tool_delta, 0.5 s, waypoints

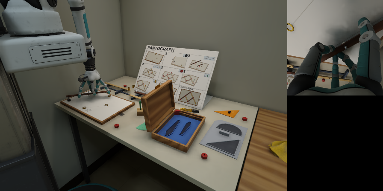R -326 431 971, 0 100 0, -24 0 97, 12, tips 0 -15 145, 89 -29 145, 7 12 145, -7 11 145, -89 -29 145. Base. Camera 1266, -1 43 90, 100 2 0

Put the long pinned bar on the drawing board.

R500500519500500500504t500532475i500500499m498475485r503472483l500500500
